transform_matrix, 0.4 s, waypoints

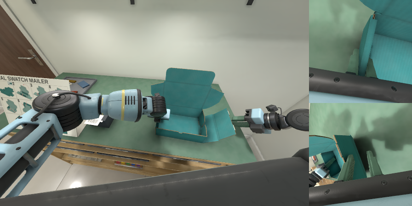R 374 -420 982, 52 45 -72, -35 -66 -66, 29. L 496 -81 908, 39 -12 -91, -30 -95 -1, 9. Base. Head -7 46. Camera 134 -10 1410, 69 -8 -72, -12 -99 0
right matrix: 0.780 -0.348 0.520 0.374 -0.597 -0.663 0.452 -0.420 0.188 -0.663 -0.725 0.982; gripper: 0.029
left matrix: 0.869 -0.302 0.392 0.496 -0.278 -0.953 -0.118 -0.081 0.409 -0.006 -0.912 0.908; gripper: 0.009
base: 0.000 0.000 0.000
head: -0.119 0.799

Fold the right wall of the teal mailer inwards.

right matrix: 0.816 -0.255 0.519 0.391 -0.519 -0.718 0.463 -0.377 0.255 -0.647 -0.719 0.993; gripper: 0.068
left matrix: 0.860 -0.307 0.407 0.496 -0.280 -0.952 -0.126 -0.082 0.426 -0.005 -0.905 0.905; gripper: 0.005
